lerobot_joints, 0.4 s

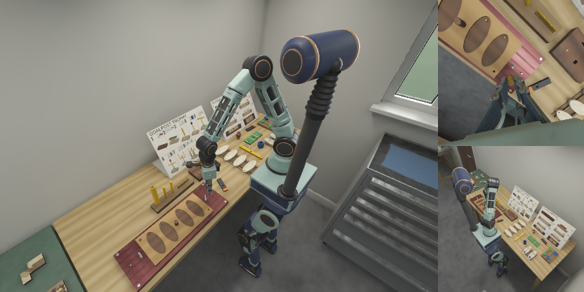R joints -18 25 45 127 -29 39 28, 234 309 129, 1 -1 -100, 83 -56 2, 17. Torso joints 434. Base. Camera -225 744 942, 51 -56 -65, -74 -67 0
{"j1.pos": -18.3, "j2.pos": 24.6, "j3.pos": 44.6, "j4.pos": 127.2, "j5.pos": -29.4, "j6.pos": 38.9, "j7.pos": 27.9, "grip.pos": 12, "t1.pos": 433.9, "forward.pos": 0.0, "left.pos": 0.0, "turn_left.pos": 0.0}

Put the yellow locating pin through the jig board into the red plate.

{"j1.pos": -30.6, "j2.pos": 31.7, "j3.pos": 40.2, "j4.pos": 123.8, "j5.pos": -35.9, "j6.pos": 36.3, "j7.pos": 36.4, "grip.pos": 0, "t1.pos": 434.0, "forward.pos": 0.0, "left.pos": 0.3, "turn_left.pos": 0.0}
